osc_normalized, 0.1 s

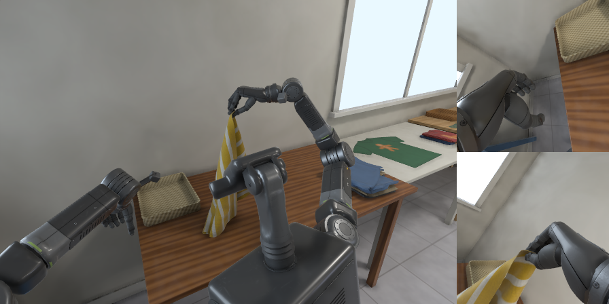R 518 -234 482, 51 43 -74, 57 48 67, 0, tips 16 37 125, 21 51 126, 4 50 126, -13 47 121, -28 49 109. L 522 204 207, 0 0 -100, -99 -17 0, 57, tips 15 -11 124, 21 -83 125, 4 -82 125, -12 -82 122, -28 -85 109. Base. Camera -134 281 701, 73 -55 -41, -62 -79 -5

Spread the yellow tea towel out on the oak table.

[0.000, 0.000, 0.000, 0.000, 0.000, 0.000, 1.00, 0.000, 0.000, 0.000, 0.000, 0.000, 0.000, 0.000, 0.000, 0.000, 0.000, 0.000, 0.000, 0.000, 0.000, 0.000, 0.000, 0.000, 0.000, 0.000, 0.000, 0.000, -0.19, 0.000, 0.000, 0.000, 0.000, 0.000, 0.000, 0.000, 0.000, 0.000, 0.000, 0.000, 0.000, 0.000, 0.000, 0.000, 0.000, 0.000, 0.000]
